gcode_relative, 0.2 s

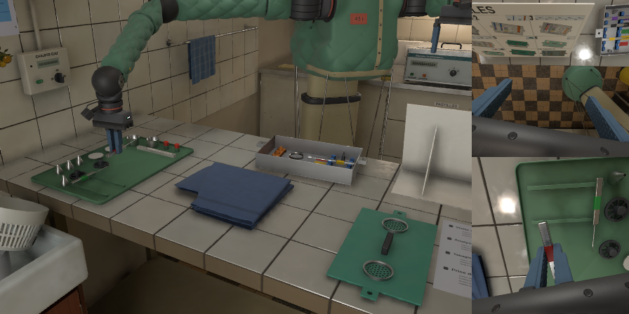R 497 -978 114, 1 -1 -100, -53 -85 0, 11. L 657 4 397, 0 0 -100, -81 -59 0, 110. Base. Camera 1707 -850 589, -90 18 -40, 20 98 0

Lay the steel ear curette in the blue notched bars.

T1 G91 G1 X1.5 Y56.0 Z0.3 A0.0 B0.1 C6.9 S0.0
T2 G91 G1 X0.3 Y0.0 Z-0.2
